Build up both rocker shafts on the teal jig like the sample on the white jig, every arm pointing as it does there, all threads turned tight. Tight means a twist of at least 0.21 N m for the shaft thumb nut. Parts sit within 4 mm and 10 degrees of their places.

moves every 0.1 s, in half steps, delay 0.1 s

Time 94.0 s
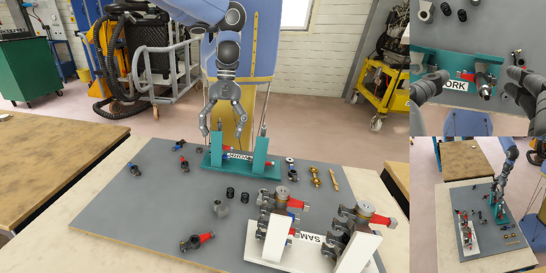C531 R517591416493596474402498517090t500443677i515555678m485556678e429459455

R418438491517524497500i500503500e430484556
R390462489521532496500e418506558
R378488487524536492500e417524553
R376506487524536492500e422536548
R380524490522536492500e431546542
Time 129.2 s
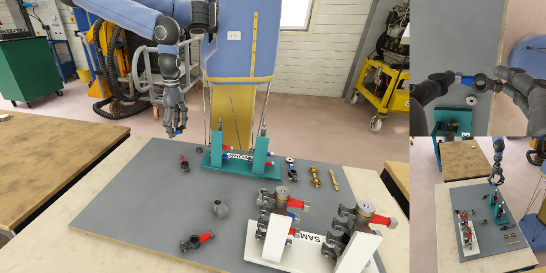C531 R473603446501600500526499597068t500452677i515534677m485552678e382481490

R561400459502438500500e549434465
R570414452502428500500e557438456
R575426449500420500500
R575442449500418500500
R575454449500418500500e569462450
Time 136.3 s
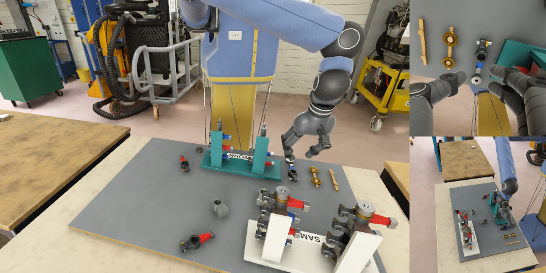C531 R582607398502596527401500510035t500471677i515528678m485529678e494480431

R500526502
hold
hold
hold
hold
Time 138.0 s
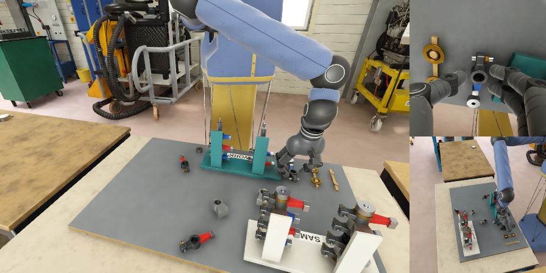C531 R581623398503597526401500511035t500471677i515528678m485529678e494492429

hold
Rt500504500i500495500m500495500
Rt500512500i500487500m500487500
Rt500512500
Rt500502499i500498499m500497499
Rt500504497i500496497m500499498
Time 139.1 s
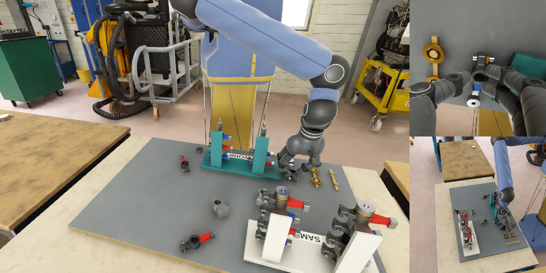C531 R581623398503597526401500511018t500479676i515521678m485517676e494492429

Rt500506498i500493498m500499500
R502496500
R501484494
R499474484i500492498
R498474459t500504499m500497499
R494482436500498500500t500503499i500497499
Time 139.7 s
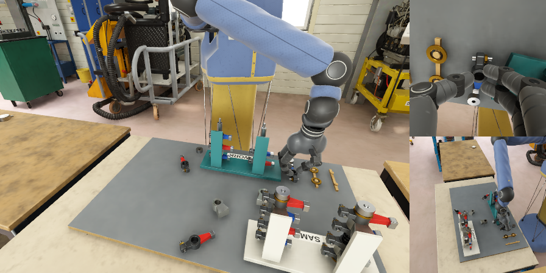C531 R581620396503597526401500511010t500484674i515516676m485516676e494490429

R494500436t500504499i500497499m500496499
R497516453t500495503i500504502m500504502
R498520477t500498501i500501501m500501501
R501512494t500497503i500502502m500502502
Rt500501500
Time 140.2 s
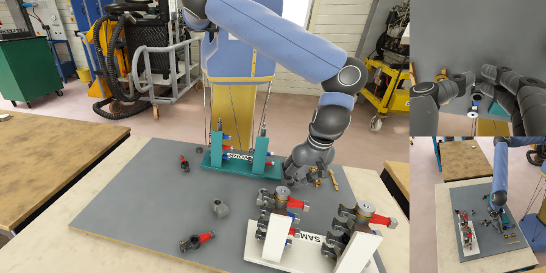C531 R580621382503596527401500510010t500483675i515515677m485516677e502492429

R501498504t500505498i500497499m500496499
R502494502t500494501i500506501m500505501
R502480500t500486501i500513500m500513500
R503464505i500514501m500514501
R504458521
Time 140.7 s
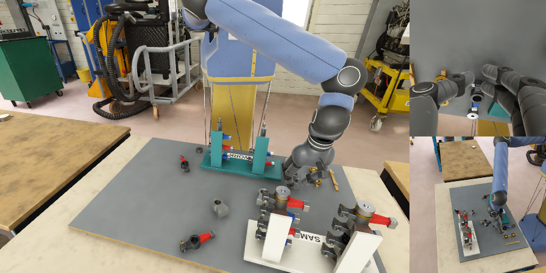C531 R580620382503596526401500510016t500480676i515519678m485519678e502491429

R505460538
R509468559i500501500
R511476571500502500500
R510492557
R506508534
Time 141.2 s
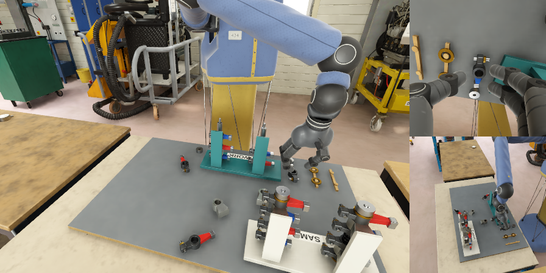C531 R581612394503597525401501511035t500471676i515528678m485528678e494485430

R505510517
hold
hold
hold
R500520502500500502500
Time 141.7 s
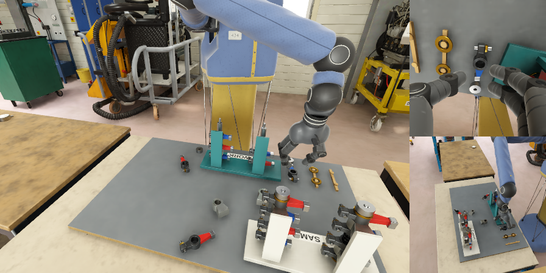C531 R582613398503597526401501511035t500471676i515528678m485528678e492486430

R500542502
R502546502
R500534500500498500500
R500518502
hold
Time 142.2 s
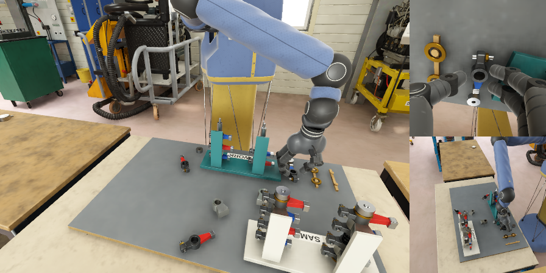C531 R581623398502597526401500510035t500471676i515528678m485528678e494491429

hold
hold
Rt500504500i500496500m500496500
Rt500512500i500488500m500488500
Rm500488500
Rt500501500i500499500m500499500
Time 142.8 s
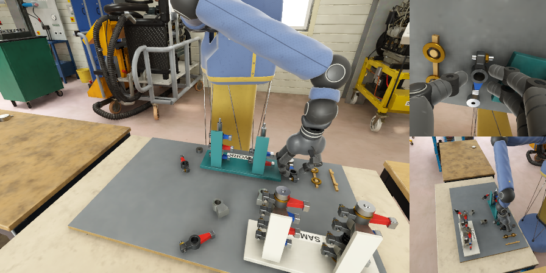C531 R581623398503597526401500510028t500474676i515525678m485525678e494492429

Rt500501498i500498498m500501499
Rt500506497i500494497m500499498
Rt500510496i500492497m500494497
hold
Rt500510497i500490497m500495499
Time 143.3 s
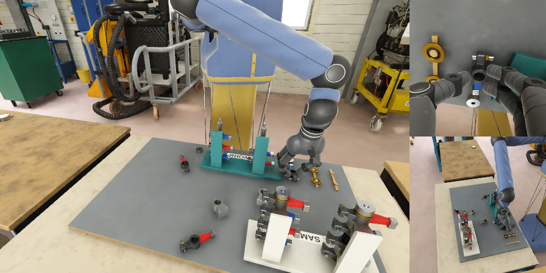C531 R581623398502597526401500510020t500478676i515523678m485518677e494492429

hold
Ri500489497
R500496500500502500500
R499486496500504500500t500510497i500488497
R496476489500508500500
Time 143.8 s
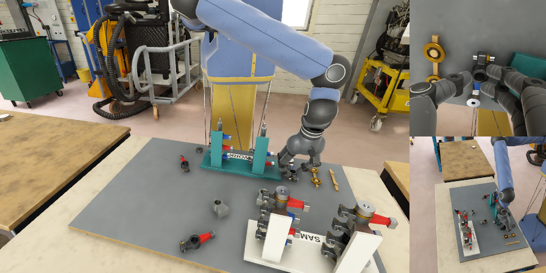C531 R581623398503597526401500511017t500480676i515522678m485515676e494492429

R488474467500524500500m500496499
R480482443500540500500t500505499i500495499m500495499
R471490425500550500500i500497499m500495499
R469498427500550500500t500494503i500505502m500505502
R485498461498528500500t500497502i500502502m500503502
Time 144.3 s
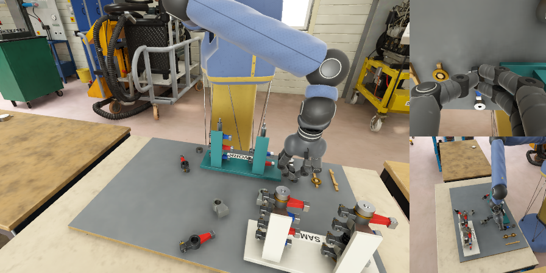C531 R577618386510596524408500538000t500491673i515510675m485510675e488494429

R500498492498508502500t500493503i500504503m500504503
Rt500500501i500501501m500500501
Rt500504499i500498499m500497499
Rt500498501i500501500m500501500
R501496504500498500500t500493501i500505501m500505501
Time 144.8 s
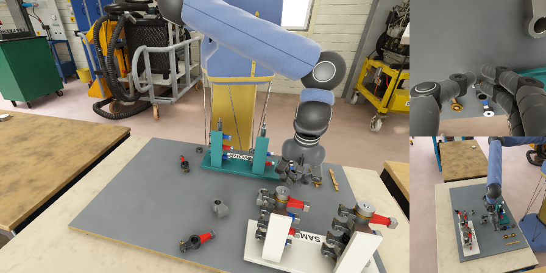C531 R575618381512597522413500549004t500487675i515514677m485514677e486496429

R509482518500488500500t500483501i500514501m500515501
R517466538500476500500t500485501i500514501m500514501
R527462562500462500500
R531470575500454500500
R527490562500460500500
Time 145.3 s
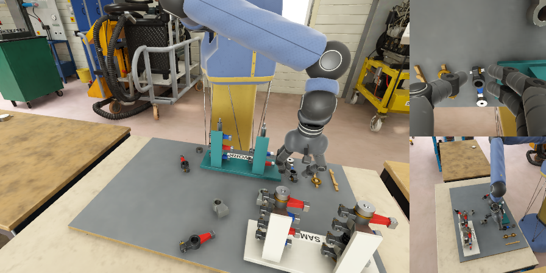C531 R578613388509597524406500533032t500472677i515527678m485527678e488490430

R517506538500474500500
R508508520502488500500
R503502507
hold
hold
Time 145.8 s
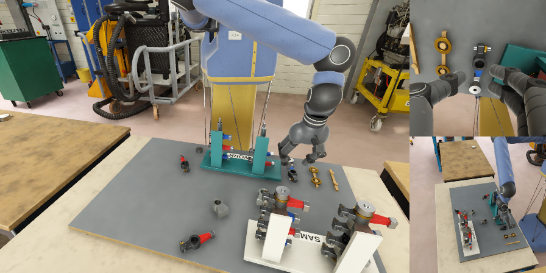C531 R581613398503597526401500512035t500470677i515528678m485528678e492487430

hold
hold
R504498503
hold
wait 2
R502520502
